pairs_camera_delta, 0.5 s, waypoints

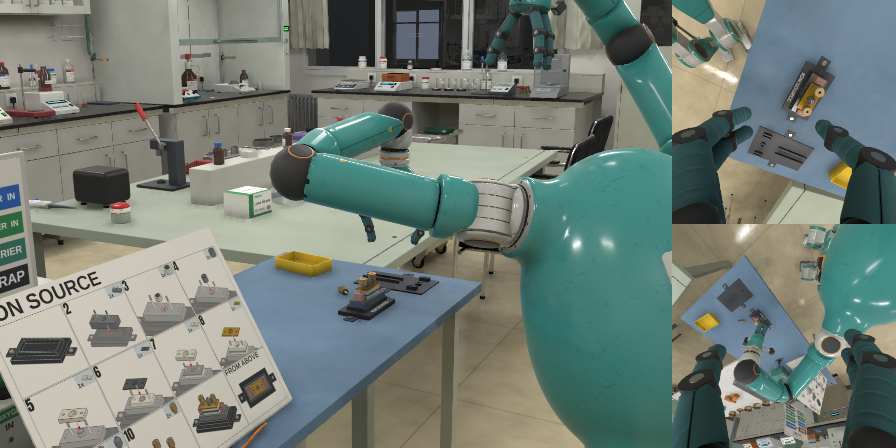R 343 -314 1484, -22 97 12, 48 22 -85, 126, tips 0 -75 146, 12 74 147, -12 74 147. L 116 24 1581, 1 97 25, -99 -2 11, 70, tips 0 44 144, 12 -43 145, -12 -43 145. Base. Camera 567, -1 -97 -24

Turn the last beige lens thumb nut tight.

R: position x=+0 y=+1 z=+1 middle middle_x=+0 middle_y=+0 middle_z=+0 | L: position x=+16 y=-15 z=-14 rotation rx=-0.3 ry=-0.4 rz=-0.2 grip=+1 thumb thumb_x=+0 thumb_y=+1 thumb_z=+0 index index_x=+0 index_y=+0 index_z=+0 middle middle_x=+0 middle_y=+0 middle_z=+0 | base forward=+0 left=+0 turn_left=+0.0
